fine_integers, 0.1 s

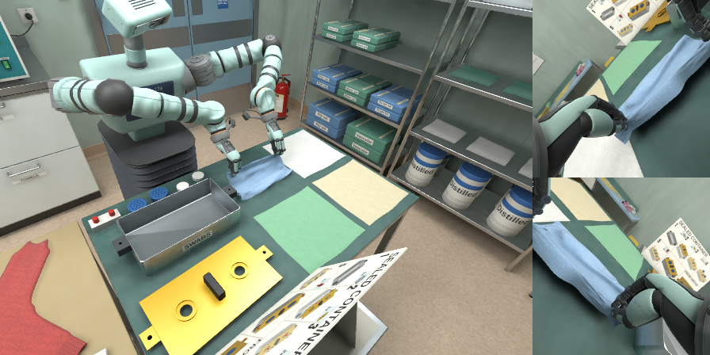R 500 109 895, 1 0 -100, 100 -1 1, 0, tips 12 34 103, 17 43 105, 3 43 104. L 490 304 896, 1 1 -100, -100 1 -1, 0, tips 14 -49 101, 18 -59 105, 4 -58 104. Base. Camera 1123 -320 1517, -56 52 -65, 64 76 6
50026,10903,89522,22274,22029,125,0,1160,3387,10273,1713,4321,10463,330,4323,10412,49014,30427,89650,-22042,22252,-31,0,1378,-4913,10140,1781,-5858,10527,382,-5778,10402,0,0,0

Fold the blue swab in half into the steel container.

50128,10786,90556,22274,22031,119,0,1467,4534,9806,1673,3437,10073,361,3987,10246,49080,30444,90662,-22045,22248,-27,0,1496,-6048,9537,1706,-4490,10142,395,-5739,10391,-6,6,1
